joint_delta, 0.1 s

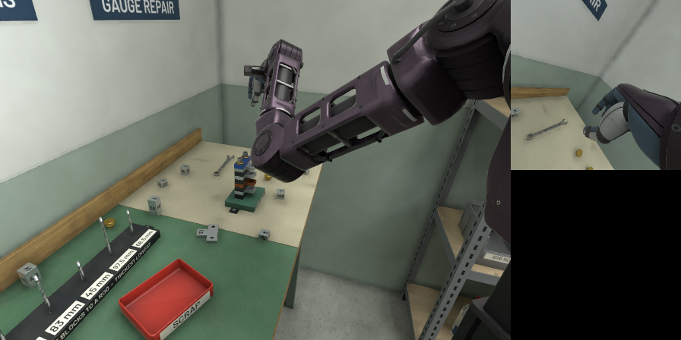R joints 37 31 85 100 -15 -74 -17, 194 -712 1131, 16 -33 -93, 1 -94 34, 14, tips 12 21 104, 13 58 105, 5 37 63, -8 34 55, -18 33 50. Torso joints 817. Base. Camera 380 101 1344, -21 -86 -47, -97 23 2

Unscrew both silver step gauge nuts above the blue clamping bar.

R617509553489417530353501t500500500i500500500m500500500r499500500l501500499
